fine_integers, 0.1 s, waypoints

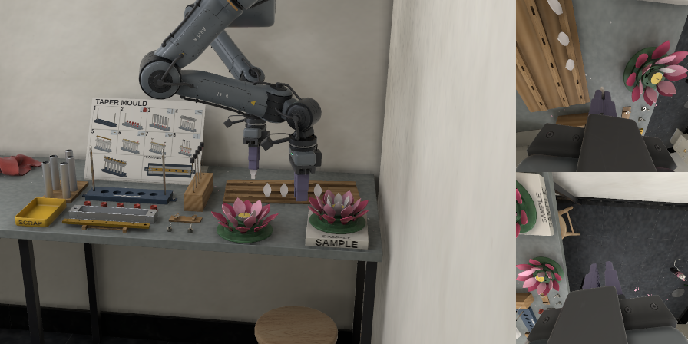R 142 -249 242, 0 0 -100, 0 -100 0, 15. L 79 231 144, -5 -18 -98, -39 -90 18, 4. Base. Camera -158 -1797 898, 11 93 -36, 99 -12 1
14192,-24933,24156,31409,-5,-4,1498,7862,23106,14413,28963,-5963,-199,377,0,0,0

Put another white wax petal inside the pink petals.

14203,-24880,24180,31395,-35,43,1498,7709,17529,14421,27968,-10857,-51,0,86,20,3
